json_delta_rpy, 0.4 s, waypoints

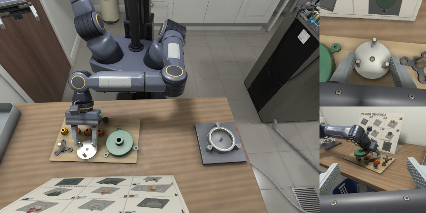R 230 -392 1132, 74 66 -12, 67 -75 4, 110. L 600 -74 911, 66 6 -74, 9 -100 0, 56. Base. Camera 842 196 1543, -57 -2 -82, -10 99 5

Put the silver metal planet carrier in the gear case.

{"right": {"position": {"x": 0.2, "y": 0.1, "z": 0.0}, "rotation": {"roll": -0.1, "pitch": -0.1, "yaw": 0.0}}, "left": {"position": {"x": -4.5, "y": 23.0, "z": 56.9}, "rotation": {"roll": 0.0, "pitch": 0.1, "yaw": 0.0}, "grip": 0.42}}
